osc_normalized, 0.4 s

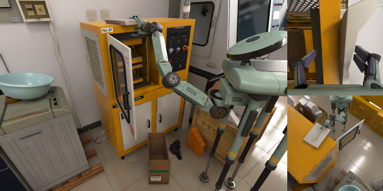R 870 -315 1485, 83 -56 0, -1 -1 100, 106. Camera 517 884 1600, 19 -84 -51, -98 -21 -2

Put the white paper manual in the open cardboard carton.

[-0.047, 0.035, 0.174, 0.001, 0.009, 0.000, -0.10]
